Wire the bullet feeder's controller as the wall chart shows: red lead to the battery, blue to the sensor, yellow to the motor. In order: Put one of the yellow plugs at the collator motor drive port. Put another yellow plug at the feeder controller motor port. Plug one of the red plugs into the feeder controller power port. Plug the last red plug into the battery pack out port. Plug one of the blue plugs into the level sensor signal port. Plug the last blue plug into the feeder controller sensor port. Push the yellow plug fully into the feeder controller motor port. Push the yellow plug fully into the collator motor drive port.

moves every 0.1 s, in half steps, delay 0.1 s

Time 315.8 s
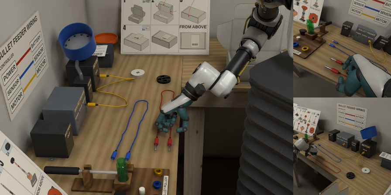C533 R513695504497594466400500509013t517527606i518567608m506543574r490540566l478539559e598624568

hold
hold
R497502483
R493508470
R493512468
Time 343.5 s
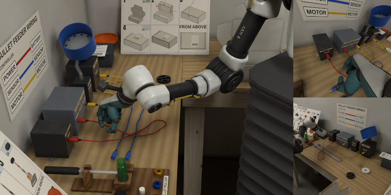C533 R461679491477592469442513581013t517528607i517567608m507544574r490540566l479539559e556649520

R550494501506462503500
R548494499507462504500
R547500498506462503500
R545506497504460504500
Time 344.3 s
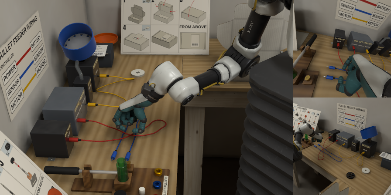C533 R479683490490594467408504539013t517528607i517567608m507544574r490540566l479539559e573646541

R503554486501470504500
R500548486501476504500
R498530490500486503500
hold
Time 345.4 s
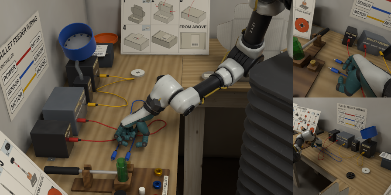C533 R480695488493594467402500519013t517528607i517567608m507544574r490540566l479539559e577646541

hold
hold
R493504482
R487512468
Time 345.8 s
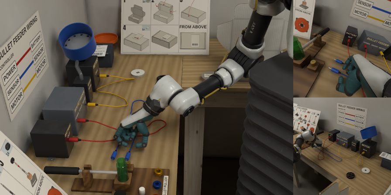C533 R480695488494594467402500519013t517528607i517567608m507544574r490540566l479539559e577646540

R488516469
R493518482
R498518493
R500518497
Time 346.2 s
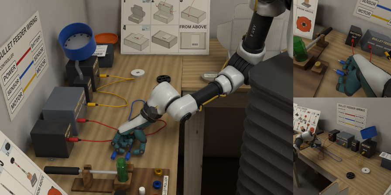C533 R478698483494594467402500519013t517528607i517567608m507544574r490540566l479539559e576649533

R501514499
R500510497
hold
hold
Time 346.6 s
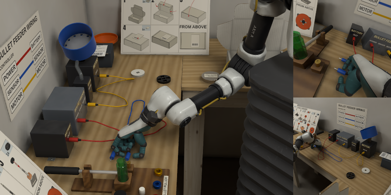C533 R478701483493594467402500519013t517527606i517567608m507544574r490540566l479539559e576650532

hold
Rt501504500i501495500
hold
hold
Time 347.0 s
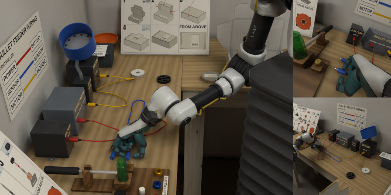C533 R478701483493594467402500519012t517528606i517566608m507544574r490540566l479539559e576650532

Ri500495501
Rt499502501
Ri500495501
Rt500503500i501495500
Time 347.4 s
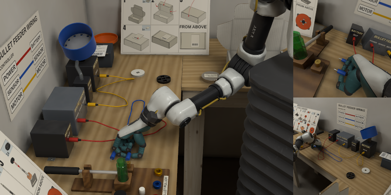C533 R477701482493594467402500519005t518532606i518560608m507544574r490540566l479539559e576650531

Rt499500500i500499500
Rt500503498i501497497m500500499r500500499l500500499
Rt500507496i501493495m500500497r500500497l500500498
Rt501510495i502490494l501500497
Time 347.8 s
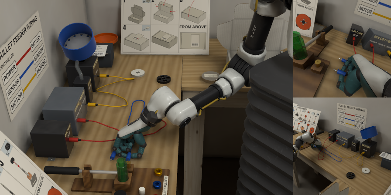C533 R477701482493594467402500519004t518532606i519558608m507544574r490540566l479539559e576650531

Rt501509496m500500497r500500497
R503492500i502490496m500500497r500500497l501501497
R503470500500504500500t501509497m500500497
R500452500500510500500t500508497i501491496m500500497r500500497l500500498
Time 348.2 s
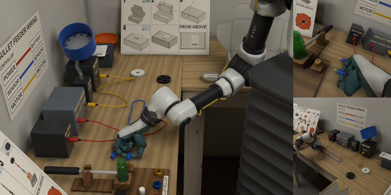C533 R478701483493594467402500519001t518534605i519557607m507544570r490540562l479539556e576650532

R500452500500520500500t500504498i500494497m500500497r500500497l500500498
R501460499500528500500t500503498i500496498m500500497l500500498
R503464500500534500500t501504498i501495498m500500497r500501498l500501498
R501462501501538501500m500500497r500501498
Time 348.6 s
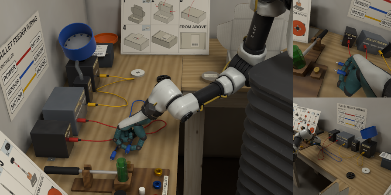C533 R478693483489594468405500532002t518534606i518558608m507544566r490540559l479540553e577650530

R501464501500540500500m500501498l500501499
R501464501500540500500t500505497i501493496r499501499l500501499
R500466506500538500500t500506497i501492496
R499466510501538499500t500505497i501493496r499501499l500501499
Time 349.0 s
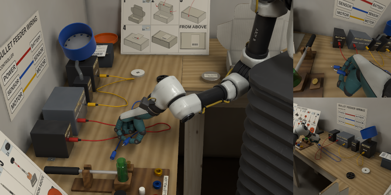C533 R478686484480594472417500556002t518534606i518558608m507545563r490541557l479541552e578652522

R497466517501540499500t500504498i501495497r500502499
R495468531501540501500t501505498i501494497
R489476554501536501500t501506497i502493496
R484482577500534500500t501503498i501495497
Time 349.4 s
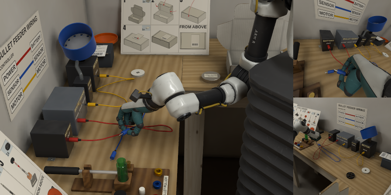C533 R477680488473594478436500577002t518534606i518558608m507545563r490543556l478542551e575653517

R481490596501530499500
R480496606501526499500i500495498
R480498609501522499500
R479496611500522500500
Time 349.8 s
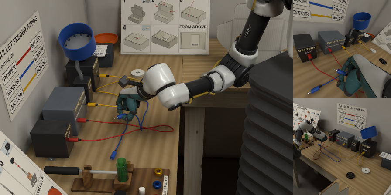C533 R473678507469594484454500589002t519534606i518558608m507545563r490543556l478542551e567648533

R479494608500524500500
R479496608500524500500t499504498i501494497
R479496605503524500500t500506497i502493496
R479496608503524500500t499503498i501495497
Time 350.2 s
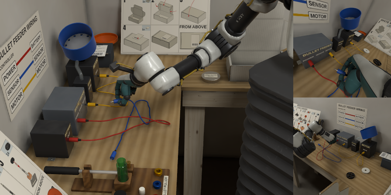C533 R468678530467594489469500595002t519534606i518558608m507545563r490543556l478542551e558633557

R479496608500524500500t500504498i501494497
R477498604500524500500
R477502595500524500500t500505498i501493497
R474512578500524500500t500506497i502492496
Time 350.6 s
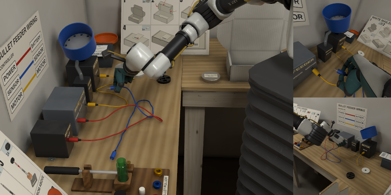C533 R463678552466594495486500599002t518534606i518558608m507545563r490543556l478542551e549612571

R471530550500522500500t500507496i502491495
R472548526501522499500t500509495i502490494
R476552507501518499500
R482542496503514500500
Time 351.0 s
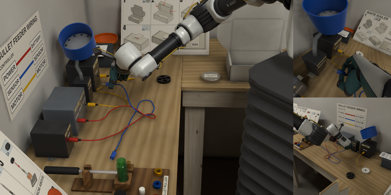C533 R457684565465594500502500600002t518534606i519557608m507545563r490543556l478542551e548619566

R490522493t501509496
hold
R500498497500500500500t500507497i501492496
Rt500503498i501495497m500500499
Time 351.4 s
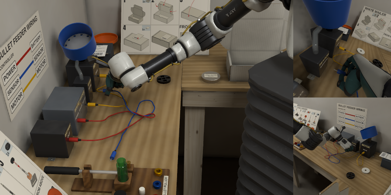C533 R455690565466594504509499600002t518534606i519557608m507545563r490543556l478542551e547628556

Rt500503499i501496498
R489498497500502500500
R470498499500506500500i501495497
R462498499500506500500
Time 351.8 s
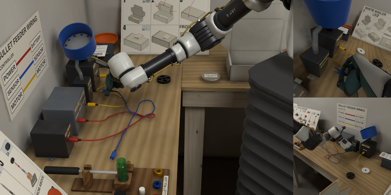C533 R454690566466594503509500600002t518534606i519558608m507545562r490543556l478542551e546628555

R466498498500504500500
R475498500
R480496500
R489496500
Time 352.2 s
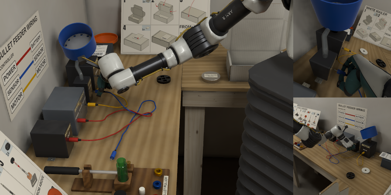C533 R447691566466594504513500599003t518533607i519557608m507545562r490543556l478542551e540631546

hold
hold
R496496499
R491496497t501507496i501493497m500500501
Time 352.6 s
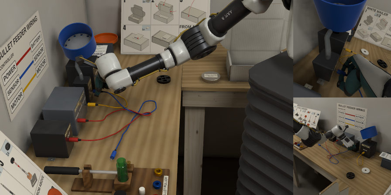C533 R445691566466594504513500599003t518533607i519557608m507545562r490543556l478542551e538631545

R487494496t501510495i501491495
R484494496t502512494i502489494
R483494495t502513493i503487493
R483494495t502515492i503485491
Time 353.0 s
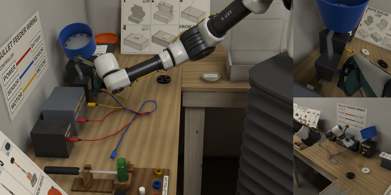C533 R443691566466594504513500599002t517534606i518557607m507545563r490543556l478542551e536631542

R483494495t503516491i504483490
R480494495t504518490i504481488
R479494493t504517490
R479494493
